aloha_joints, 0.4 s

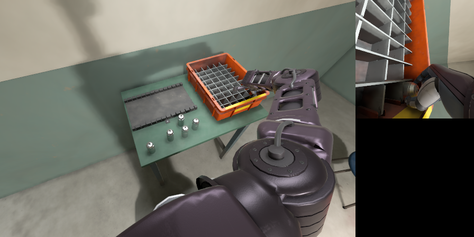R joints 58 72 -101 50 50 -47 63, 331 -696 79, -42 -27 -87, 53 -85 0, 17, tips 12 19 104, 12 60 105, 5 38 53, -9 36 47, -18 35 43. Torso joints 774. Base. Head -33 56. Camera 110 -43 663, 47 -30 -83, -55 -84 0
[1.006, 1.254, -1.769, 0.880, 0.865, -0.823, 1.098, 0.21, 0.012, 0.019, 0.104, 0.012, 0.060, 0.105, 0.005, 0.038, 0.053, -0.009, 0.036, 0.047, -0.018, 0.035, 0.043, 0.774, 0.000, 0.000, 0.000, -0.579, 0.976]

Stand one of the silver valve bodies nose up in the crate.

[1.006, 1.255, -1.769, 0.880, 0.866, -0.822, 1.096, 0.27, 0.012, 0.015, 0.104, 0.012, 0.063, 0.105, 0.005, 0.037, 0.054, -0.009, 0.035, 0.047, -0.018, 0.035, 0.043, 0.774, 0.000, 0.000, 0.000, -0.576, 0.976]
